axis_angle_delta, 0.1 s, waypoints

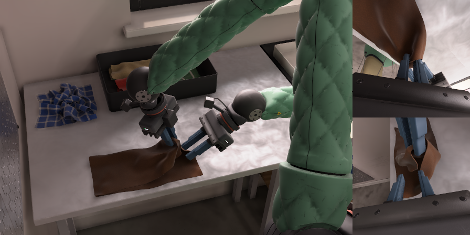R 514 407 56, -16 79 -58, 98 20 0, 31. L 525 455 94, 6 -31 -95, 78 -58 23, 11. Camera -356 519 943, 75 -7 -66, -9 -100 0

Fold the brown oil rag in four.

right position: -0.3 1.2 -0.3; rotation: 0.96 0.29 0.04 1.6; gripper: 3.0
left position: 0.0 0.0 0.0; rotation: 0.21 -0.42 -0.89 0.6; gripper: 0.9
